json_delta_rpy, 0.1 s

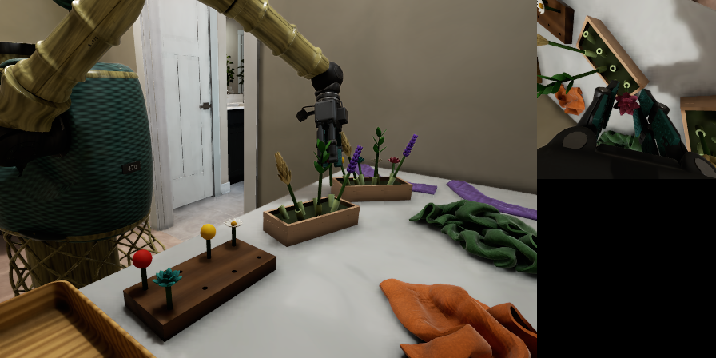R 718 193 147, 24 -42 -88, 4 90 -42, 35. Camera 945 -607 334, -43 85 -29, 89 46 2

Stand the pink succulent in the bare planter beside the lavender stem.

{"arm": {"position": {"x": 0.8, "y": -2.1, "z": -4.1}, "grip": 0.29}}
